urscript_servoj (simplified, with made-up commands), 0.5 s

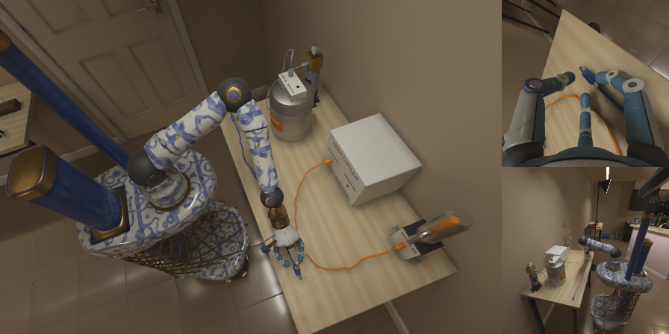R joints -14 67 -51 121 13 -6 -110, 384 -370 863, 0 -74 -67, 1 67 -74, 37, tips 0 -26 147, 23 13 147, -23 13 147. Torso joints 585. Base. Camera 297 -464 1760, 7 49 -87, 93 -34 -11
servoj([-0.2499, 1.1677, -0.8917, 2.1108, 0.2287, -0.0961, -1.9256])
rq_move(189)
set_thumb([0.000, -0.026, 0.147])
set_index([0.023, 0.013, 0.147])
set_middle([-0.023, 0.013, 0.147])
set_torso([0.585])
set_base([0.000, 0.000, 0.0000])

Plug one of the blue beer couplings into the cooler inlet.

servoj([-0.1826, 1.2235, -0.8597, 2.0556, 0.2226, -0.1241, -1.9137])
set_thumb([0.000, -0.027, 0.147])
set_middle([-0.023, 0.013, 0.146])
set_base([0.000, 0.000, -0.0001])
